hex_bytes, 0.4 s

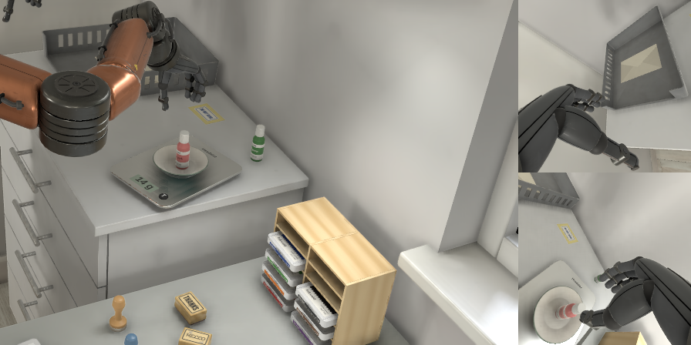R -59 802 1424, 4 100 2, 68 -4 74, 49, tips 12 8 104, 18 70 106, 3 69 105, -10 70 102. L -405 770 1675, 0 100 0, -42 0 -91, 81, tips 13 10 103, 18 -89 104, 3 -89 105, -11 -90 102. Camera 973, 7 55 83, 99 -12 0

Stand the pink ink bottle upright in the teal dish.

done
